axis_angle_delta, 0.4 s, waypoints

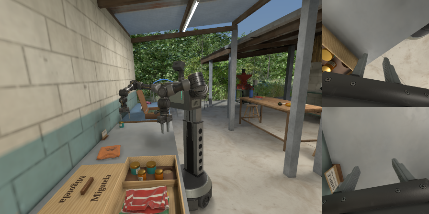R 497 -456 172, -1 1 -100, -91 41 1, 79. L 513 279 212, 0 0 -100, -100 -1 0, 38. Base. Camera 1179 1112 602, -60 -78 -19, -79 61 -5

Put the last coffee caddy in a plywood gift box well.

right position: -2.8 -16.0 -1.2; rotation: -0.03 -0.02 1.00 4.7; gripper: 7.9
left position: 0.0 0.0 0.0
base: 0.0 0.0 0.0
